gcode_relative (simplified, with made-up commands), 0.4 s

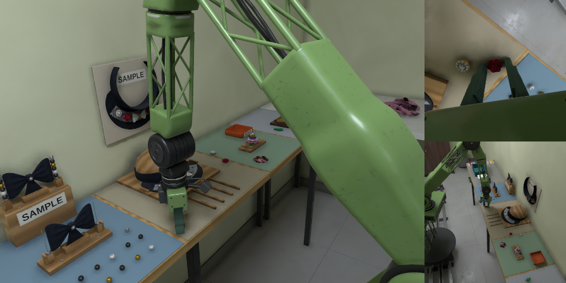R 626 127 3, 0 0 -100, -93 37 0, 37. Base. Camera -49 427 558, 78 -49 -38, -54 -84 -4

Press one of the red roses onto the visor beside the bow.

G91 G1 X0.1 Y-0.2 Z-0.5 A0.0 B0.0 C-0.5 S0.1
